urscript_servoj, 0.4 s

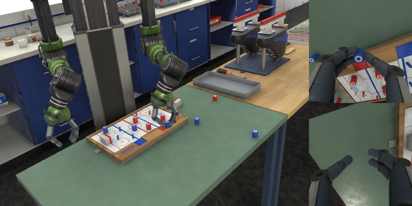R joints -8 -12 110 -38 -91 -102, 398 -243 102, -1 1 -100, -30 95 2, 31, tips 0 -25 146, 12 23 147, -12 24 147. L joints -2 -7 102 36 -94 92, 416 155 80, 1 7 -100, -4 -100 -7, 11, tips 0 14 145, 12 -13 146, -12 -15 147. Torso joints 709. Base. Camera 1386 -126 693, -86 21 -46, 29 95 -10
servoj([-0.1398, -0.2140, 1.9254, -0.6716, -1.5828, -1.7871]) # right
rq_move(192) # right
set_thumb([0.000, -0.025, 0.146]) # right
set_index([0.012, 0.023, 0.147]) # right
set_middle([-0.012, 0.024, 0.147]) # right
servoj([-0.0341, -0.1234, 1.7861, 0.6275, -1.6449, 1.6129]) # left
rq_move(232) # left
set_thumb([0.000, 0.014, 0.145]) # left
set_index([0.012, -0.013, 0.146]) # left
set_middle([-0.012, -0.015, 0.147]) # left
set_torso([0.709])
set_base([0.000, 0.000, 0.0000])

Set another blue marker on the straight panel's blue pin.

servoj([-0.0962, -0.1920, 1.8997, -0.6802, -1.5411, -1.8228]) # right
set_index([0.012, 0.023, 0.146]) # right
servoj([-0.3901, -0.0822, 1.7267, 0.6365, -1.7065, 1.5162]) # left
rq_move(255) # left
set_thumb([0.000, 0.003, 0.141]) # left
set_index([0.012, -0.005, 0.143]) # left
set_middle([-0.012, -0.004, 0.142]) # left
set_base([0.000, 0.000, -0.0003])
